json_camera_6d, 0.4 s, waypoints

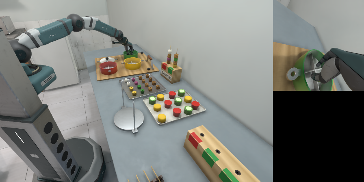R -57 -341 1314, 19 81 56, 51 -56 65, 14, tips 15 26 124, 15 67 125, 6 44 74. Base. Camera 1382, -2 -81 -58
{"arm": {"position": [-0.057, -0.341, 1.314], "rotation": [-0.837, -0.163, 0.522, 0.513, -0.564, 0.647], "gripper": 0.014, "thumb": [0.015, 0.026, 0.124], "index": [0.015, 0.067, 0.125], "middle": [0.006, 0.044, 0.074]}, "base": [0.000, 0.000, 0.000]}

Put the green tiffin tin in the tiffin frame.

{"arm": {"position": [-0.056, -0.332, 1.320], "rotation": [-0.846, -0.159, 0.509, 0.499, -0.572, 0.651], "gripper": 0.014, "thumb": [0.015, 0.026, 0.125], "index": [0.015, 0.067, 0.126], "middle": [0.006, 0.044, 0.074]}, "base": [0.000, 0.000, 0.000]}
